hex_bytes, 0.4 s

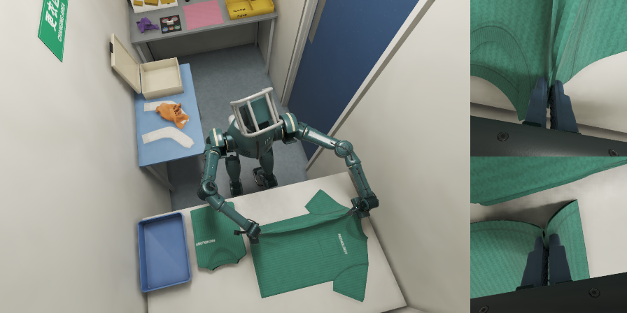R 54 1412 114, 1 100 -3, -22 3 98, 4. L 649 1413 249, 1 100 -3, -21 3 98, 6. Base. Camera 1505, -3 92 40, 100 3 0

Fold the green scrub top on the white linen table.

81B8325948AF7FF7FCFFF82B82B5918AE7FB7FFF02800800800
